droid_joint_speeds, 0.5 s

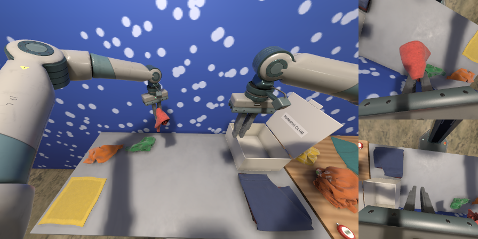R joints 102 47 -82 125 106 -99 80, 478 -210 504, 0 0 -100, 0 100 0, 14. L joints 110 24 -121 83 112 -71 87, 688 158 395, -1 0 -100, -59 81 0, 14. Torso joints 898. Base. Head 3 40. Camera 145 4 852, 76 4 -65, 5 -100 0

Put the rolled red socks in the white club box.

[0.00, -0.01, 0.00, 0.00, 0.00, 0.00, 0.01, 0.89, 0.00, 0.01, 0.00, 0.01, 0.00, 0.00, 0.00, 0.94, 0.000, 0.051, -0.267, -0.587, 0.00, 0.00]
